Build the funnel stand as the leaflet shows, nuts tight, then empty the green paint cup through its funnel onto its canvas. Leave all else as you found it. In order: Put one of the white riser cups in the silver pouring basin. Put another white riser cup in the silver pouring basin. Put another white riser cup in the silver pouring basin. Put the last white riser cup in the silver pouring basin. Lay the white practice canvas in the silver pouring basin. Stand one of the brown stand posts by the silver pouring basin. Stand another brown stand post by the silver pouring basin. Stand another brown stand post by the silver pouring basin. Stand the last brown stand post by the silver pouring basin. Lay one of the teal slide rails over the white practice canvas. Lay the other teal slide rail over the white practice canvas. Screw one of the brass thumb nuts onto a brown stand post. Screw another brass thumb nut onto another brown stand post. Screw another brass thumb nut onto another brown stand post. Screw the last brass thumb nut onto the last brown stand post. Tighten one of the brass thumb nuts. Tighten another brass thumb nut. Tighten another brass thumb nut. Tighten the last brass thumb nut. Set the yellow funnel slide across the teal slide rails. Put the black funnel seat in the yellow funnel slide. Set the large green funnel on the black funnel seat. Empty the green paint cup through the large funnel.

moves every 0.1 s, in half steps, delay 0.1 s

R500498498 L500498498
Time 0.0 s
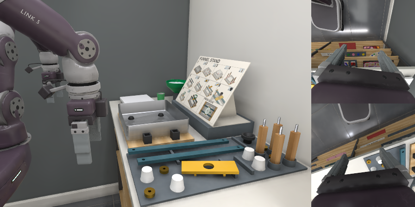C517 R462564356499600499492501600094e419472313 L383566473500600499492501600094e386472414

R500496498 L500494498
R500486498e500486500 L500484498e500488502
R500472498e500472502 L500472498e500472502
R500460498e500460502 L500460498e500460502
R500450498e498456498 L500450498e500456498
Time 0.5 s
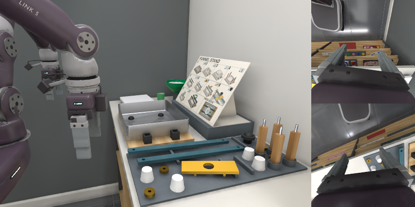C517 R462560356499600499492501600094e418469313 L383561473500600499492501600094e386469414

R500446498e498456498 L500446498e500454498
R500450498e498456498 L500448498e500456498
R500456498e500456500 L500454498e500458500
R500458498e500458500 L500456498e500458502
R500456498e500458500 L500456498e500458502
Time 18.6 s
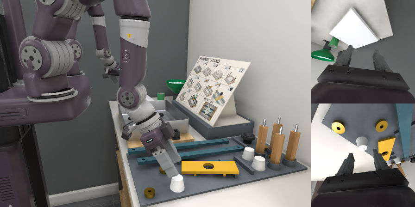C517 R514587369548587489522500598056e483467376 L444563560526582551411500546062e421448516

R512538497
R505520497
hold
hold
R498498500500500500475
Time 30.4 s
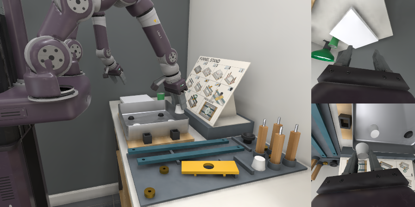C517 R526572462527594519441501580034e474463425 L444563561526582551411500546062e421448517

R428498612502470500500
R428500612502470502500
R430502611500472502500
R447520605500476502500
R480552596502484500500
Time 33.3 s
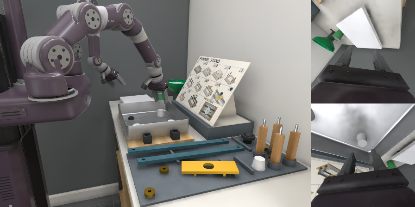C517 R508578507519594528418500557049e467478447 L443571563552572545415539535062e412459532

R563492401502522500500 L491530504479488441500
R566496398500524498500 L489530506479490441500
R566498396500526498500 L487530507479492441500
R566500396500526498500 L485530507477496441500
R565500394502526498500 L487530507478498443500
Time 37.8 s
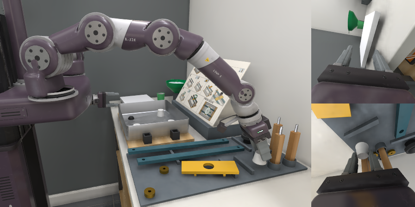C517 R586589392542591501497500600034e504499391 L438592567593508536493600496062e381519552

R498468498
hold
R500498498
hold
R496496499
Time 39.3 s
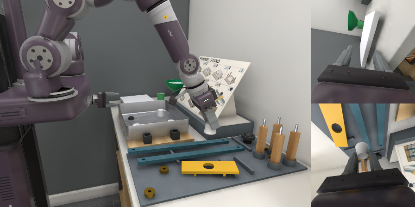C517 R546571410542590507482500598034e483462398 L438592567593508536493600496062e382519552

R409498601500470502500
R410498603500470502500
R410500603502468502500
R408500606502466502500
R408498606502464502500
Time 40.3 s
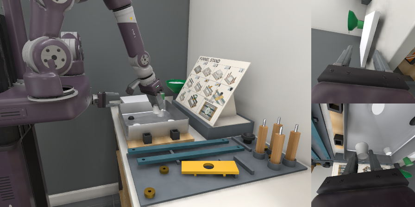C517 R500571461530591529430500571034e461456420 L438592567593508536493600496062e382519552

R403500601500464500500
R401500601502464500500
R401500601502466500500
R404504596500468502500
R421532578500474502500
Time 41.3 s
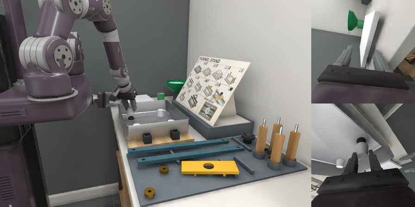C517 R468588497515591538407500536034e448471445 L438592567593508536493600496062e382518552

R500528498
Re480542447
Re480534443
Re480534443
Re480534443
Re480534443
R502500498
Re482536443
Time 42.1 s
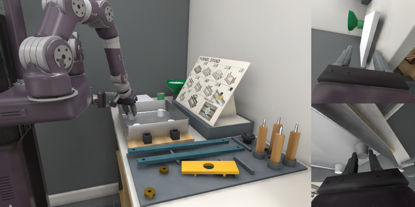C517 R468593497515591539407500536034e449477448 L438592567593508536493600496062e382518552

R502500498e480536443
Re480536443
Re480536443
Re480536443
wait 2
R502500498500500500515
hold
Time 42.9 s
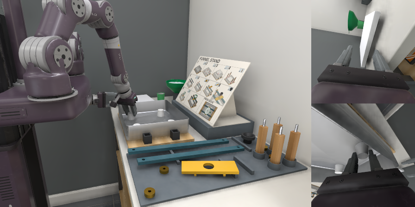C517 R468594497515591539407500536034e449477448 L438592567593508536493600496062e382518552

hold
hold
R500484498502500500500 L511498502
R502458498506500499500 L526500509
R515440483509504496503 L540500514502502500500
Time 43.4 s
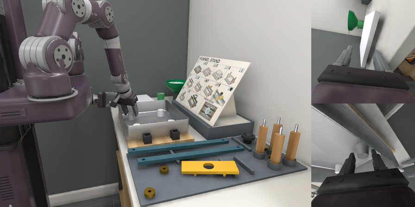C517 R468593497515591539407500536049e449476447 L438592568593508536493600496062e382518552

R538436459511512496500 L546500515
R559448432508520498500 L544500513
R576464414500526500500 L539500512
R585474402498532500500 L528500508
R587478400500534498500
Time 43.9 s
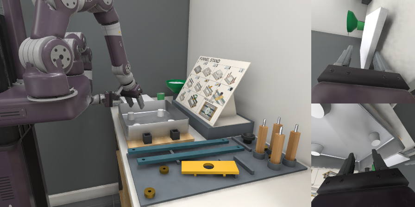C517 R479579485523588543412499548052e452464435 L449592572593508535493600497061e394519554

R587476400503536495500 L502500502500498500460
R588476397505536495500 L500500500500498500460
R588476397505536495500 L500498498500500498463
R588476395503538493500
R588474395503538493500 L500496498
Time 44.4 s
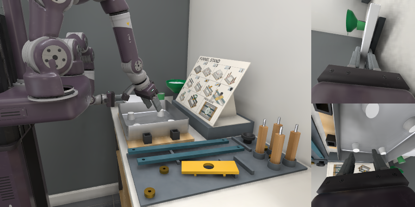C517 R501573459537586537431499572052e460458420 L451593572593508535493600496018e396519555

R588474395504538491500
R586474396502538491500 L500486498
R586474394502536491500 L500466498
R586474394502536491500 L500452498
R586474394502534491500 L500450498
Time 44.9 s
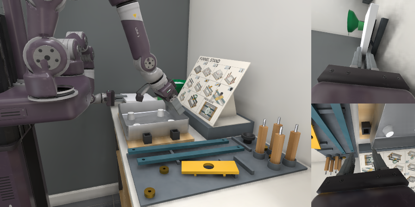C517 R523566433552582525458499591052e466455406 L451590572593508535493600496014e396516555

R584474396500532492500 L500464498
R579474399500530492500 L500482498
R567478414500526492500
R549482434499518494500
R530490459499510496500
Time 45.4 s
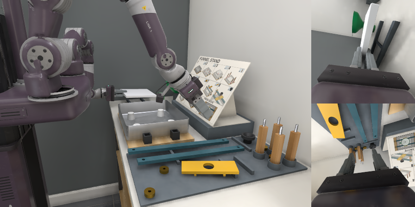C517 R543560408562578511484499599052e471456396 L451582572593508535493600496014e396509555

R512494479
R502498491500502498500
hold
hold
hold
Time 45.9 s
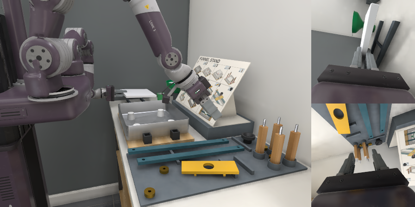C517 R547559403564577508488500599052e472456394 L451583572593508535493600496014e396509555

hold
hold
L497496497
hold
L499496496
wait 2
L501474494502502500500
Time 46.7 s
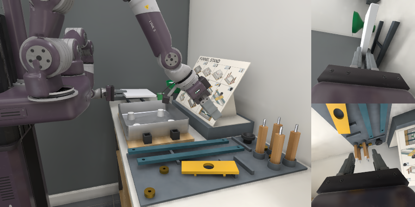C517 R547559403564577508488500599052e472456394 L451582572593508535493600496014e396509555

L504450489502506500500
L515438472502516500500
L525442456500526500500
L533456444500532500500
L536474437502536500500
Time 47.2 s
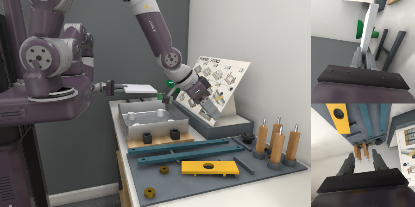C517 R547559403564577508488500599052e472456394 L454572567596509525491600497014e397498554

L535488435502540500500
L533496436500540502500
L533498436500538502500
L533498436502538500500
L531498436502538500500
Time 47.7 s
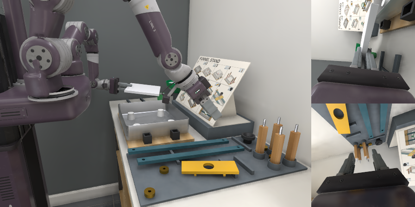C517 R547559403564577508488500599052e472456394 L463569551599511491489599501014e405494553

L530498438500538502500
L528498439500538502500
L526498439500538502500
L526498439500538500500
L526498441502538500500
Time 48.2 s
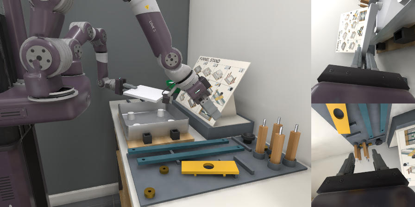C517 R547559403564577508488500599052e472456394 L471569535589513457489599505014e417493552

L526498441502538502500
L525498444502538502500
L524496442500538500500
L522498442500538500500
L523498444500538502500
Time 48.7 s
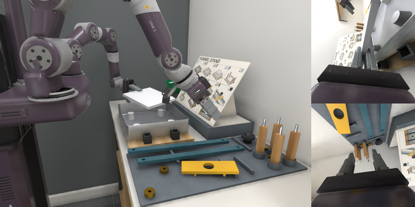C517 R547559403564577508488500599052e472456394 L479569519568514429490599511014e432493548

L523496446502536502500
L523498444502536500500
L523498444500536500500
L520498451500532500500
L516498462500526500500
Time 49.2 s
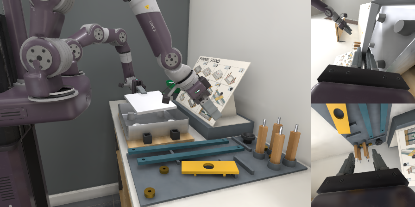C517 R547559403564577508488500599052e472456394 L485569505539516409493599515014e448495540

L508496478500516500500
hold
hold
L498498498
L500500498500498500500
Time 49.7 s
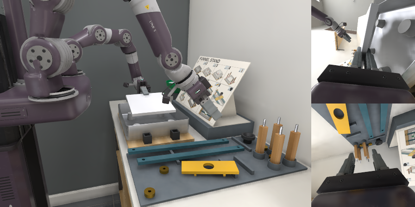C517 R547559403564577508488500599052e472456394 L487569500527517405495599516014e453496536

L500510498507498503500
L500522500513498503500
L500526500513498505500
L500522498513498505500
L498512498
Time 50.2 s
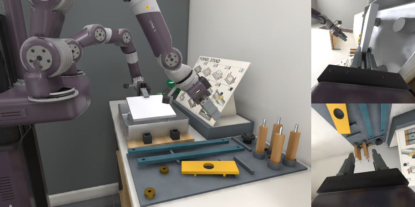C517 R547559403564577508488500599052e472456394 L488573500528524407492597523014e453495535

L498502498504500501510
L499496496509500502506
L501494494515500505508
L499500494520500506500
L499510496520500506525
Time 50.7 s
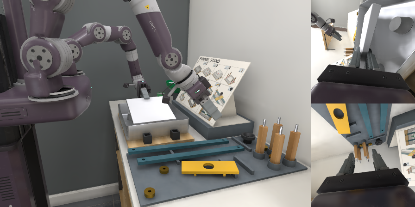C517 R547559403564577508488500599052e472456394 L488575499528534410489594532020e454491533

L499514496520502506500
L499514496520502506512
L499514496520500506500
L499514494522500506509
L499518494522500506500
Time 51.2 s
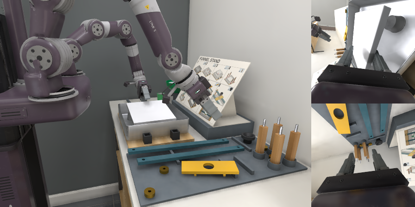C517 R547559403564577508488500599052e472456394 L488578498525551418484586549057e455484529

L499522496520500506500
L500524500520500506500
L498524500520500506500
L498522498520500506500
L498522498522500506500
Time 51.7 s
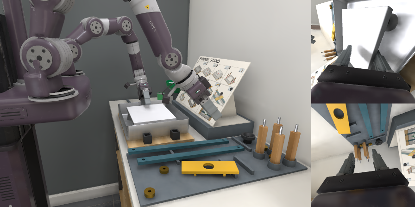C517 R547559403564577508488500599052e472456394 L488585498521567429480574564066e457481524

L498520498522500506500
L498516498517500504500
L497504507511500504500
L494492518
L489474525
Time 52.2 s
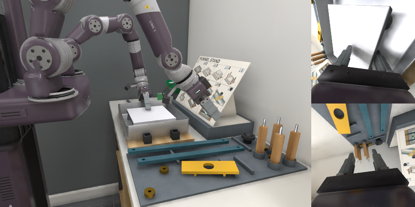C517 R547559403564577508488500599052e472456394 L488589498518578440477562575066e458479520

L488458529
L489440525
L492428518
L494420511
L496420509
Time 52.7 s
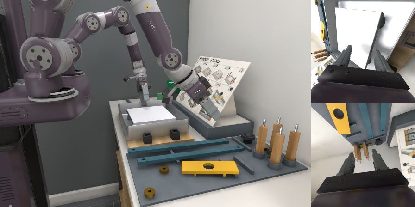C517 R547559403564577508488500599052e472456394 L486577505518578441476562575066e452469521

L497434505
L498454502
L498476500
hold
hold
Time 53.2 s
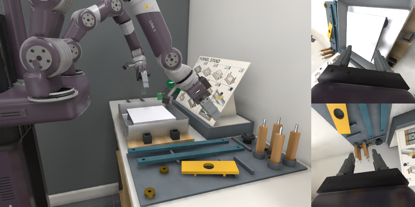C517 R547559403564577508488500599052e472456394 L485563507518579441476562575066e446459518

hold
hold
R525502503501500496500 L493502524511496494484
R557506506500500492500 L489504552521490485500
R588510510501500487500 L487506572529486483500
R607512514503500483500 L484508585535484484500
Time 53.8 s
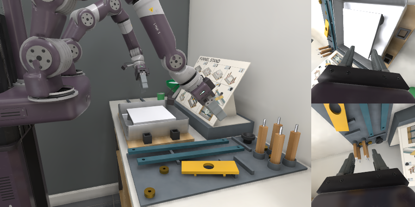C517 R553560403566575508488500599052e476459395 L484564512524581447477558578050e443457519

R616514514503500483500 L481508590540484485500
R609514513503500483500 L479508592540486487500
R584508509501500485500 L477508591540488496500
R555504507502500489500 L473508594537488502500
R527498502 L471506594536488505500
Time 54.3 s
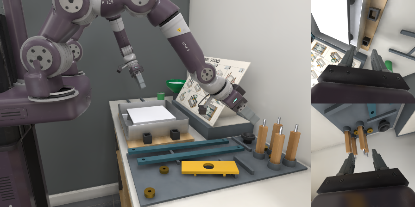C517 R581564407575566509488500599052e490474396 L480566535539590480472532590050e435454520

R508498500 L471506594536490507500
L471506594537492510500
L475506593539492510500
L480502580540494506500
L485500563541494501500
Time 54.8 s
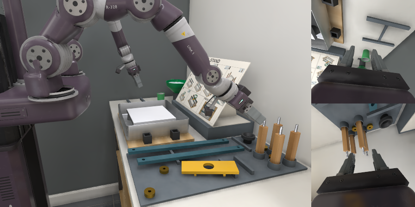C517 R584564407576564509488500599052e492477396 L473569561533593513463500593050e432455523

L484498550541494499500
L485496546538494498500
L487496544530496498500
L488500539520500498500
L493500524
